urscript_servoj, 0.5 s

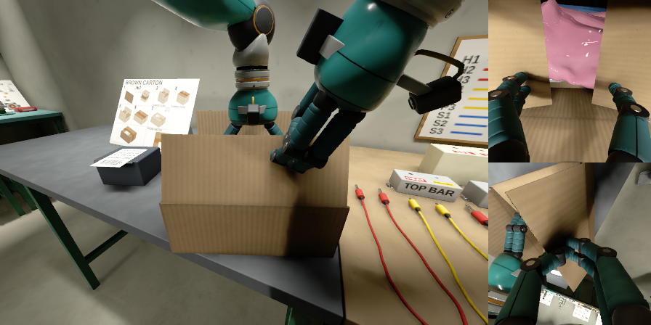R joints 110 60 -96 133 66 -53 -67, 403 -46 173, 36 32 -87, -93 18 -32, 0, tips 0 -1 141, 12 2 145, -12 2 146. L joints 108 26 -100 69 110 -67 -34, 525 -8 98, 0 -4 -100, 5 100 -4, 124, tips 0 70 146, 12 -71 146, -12 -70 147. Torso joints 474. Base. Head 2 25. Camera 199 2 258, 90 3 -43, 3 -100 0
servoj([1.9158, 1.0541, -1.6808, 2.3175, 1.1602, -0.9184, -1.1634]) # right
rq_move(255) # right
set_thumb([0.000, -0.001, 0.141]) # right
set_index([0.012, 0.002, 0.145]) # right
set_middle([-0.012, 0.002, 0.146]) # right
servoj([1.8773, 0.4622, -1.7517, 1.2034, 1.9187, -1.1780, -0.5897]) # left
rq_move(5) # left
set_thumb([0.000, 0.070, 0.146]) # left
set_index([0.012, -0.071, 0.146]) # left
set_middle([-0.012, -0.070, 0.147]) # left
set_torso([0.474])
set_base([0.000, 0.000, 0.0000])
set_head([0.0285, 0.4441])

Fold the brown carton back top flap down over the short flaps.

servoj([1.9065, 1.0551, -1.6888, 2.2871, 1.1849, -0.8935, -1.2123]) # right
set_thumb([0.000, 0.000, 0.143]) # right
set_index([0.012, 0.000, 0.144]) # right
set_middle([-0.012, -0.001, 0.144]) # right
servoj([1.8739, 0.4625, -1.7500, 1.2041, 1.9204, -1.1750, -0.5933]) # left
rq_move(6) # left
set_middle([-0.012, -0.071, 0.147]) # left
set_base([0.000, 0.000, 0.0002])
